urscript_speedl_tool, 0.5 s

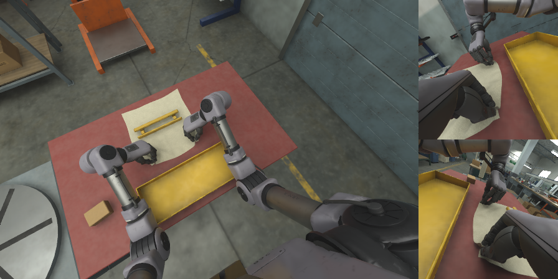R -71 694 274, -4 97 -23, -99 -7 -15, 0, tips 14 36 125, 21 50 125, 5 48 126, -11 40 66, -27 38 60. L -240 694 179, 21 97 -10, -66 7 -75, 0, tips 15 -36 125, 21 -49 125, 5 -49 125, -11 -40 66, -27 -37 59. Base. Camera 712, 0 93 36, 100 0 0

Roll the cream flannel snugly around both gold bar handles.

speedl(in_tool([0.000, -0.003, -0.037, -0.17, -0.07, 0.11]), a=5) # right
rq_move(254) # right
set_thumb([0.003, 0.017, -0.006]) # right
set_index([-0.001, -0.007, -0.003]) # right
set_middle([0.000, -0.009, -0.005]) # right
set_ring([0.000, 0.000, -0.006]) # right
set_little([0.000, 0.000, -0.006]) # right
speedl(in_tool([0.001, 0.003, -0.038, 0.17, -0.08, -0.10]), a=5) # left
rq_move(255) # left
set_thumb([0.005, -0.043, -0.018]) # left
set_index([-0.002, 0.020, -0.010]) # left
set_middle([0.000, 0.020, -0.012]) # left
set_ring([0.000, 0.000, -0.006]) # left
set_little([0.000, 0.000, -0.004]) # left
set_base([0.000, 0.000, 0.000])
